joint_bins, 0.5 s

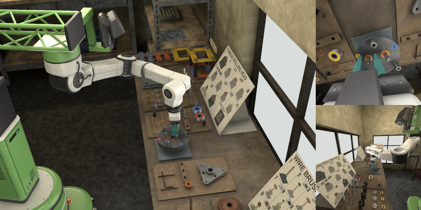R joints -71 71 92 104 -72 -93 -44, 738 119 891, 0 0 -100, 20 -98 0, 32. Torso joints 429. Base. Camera 944 -1156 1962, -17 80 -58, 98 18 -5

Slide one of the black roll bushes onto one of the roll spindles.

132 149 104 114 103 113 142 75 127 128 128 128
